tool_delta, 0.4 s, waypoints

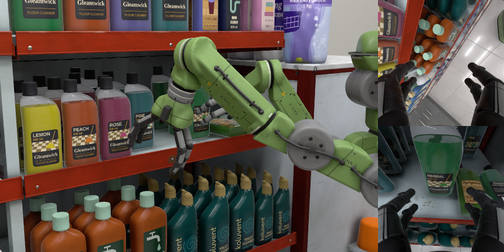R 83 254 1492, -55 55 64, 74 -4 67, 102, tips 18 -59 146, 18 59 147, -18 59 147, -18 -59 147. L -77 279 1097, -36 91 21, 83 42 -37, 106, tips 18 61 147, 18 -61 147, -18 -61 147, -18 61 147. Camera 1482, 0 19 98, 100 0 0

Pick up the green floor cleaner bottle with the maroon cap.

R488589501486510513501t500500500i500500500m500500500r500500500 L521509492507503522501t500500500i500499501m500499501r500501501
